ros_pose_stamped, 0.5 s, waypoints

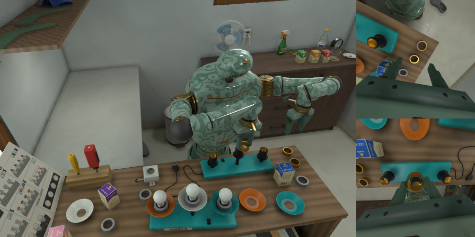R 406 -59 191, 1 -1 -100, 0 -100 1, 47. L 407 217 185, 0 0 -100, 0 100 0, 67. Base. Camera 1048 -583 949, -75 26 -61, 35 94 -3
right_pose: {position: {x: 0.4064, y: -0.0592, z: 0.1911}, orientation: {x: 1.000, y: -0.002, z: 0.003, w: 0.004}}
right_gripper: {position: 0.0469}
left_pose: {position: {x: 0.4069, y: 0.2166, z: 0.1847}, orientation: {x: 0.000, y: 1.000, z: -0.001, w: 0.000}}
left_gripper: {position: 0.0674}
base: {forward: 0.0000, left: 0.0000, turn_left: 0.000}

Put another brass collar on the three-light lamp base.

right_pose: {position: {x: 0.3977, y: -0.0947, z: 0.1914}, orientation: {x: 0.979, y: -0.202, z: 0.000, w: 0.006}}
right_gripper: {position: 0.0420}
left_pose: {position: {x: 0.4673, y: 0.2089, z: 0.0877}, orientation: {x: 0.027, y: 1.000, z: -0.004, w: -0.001}}
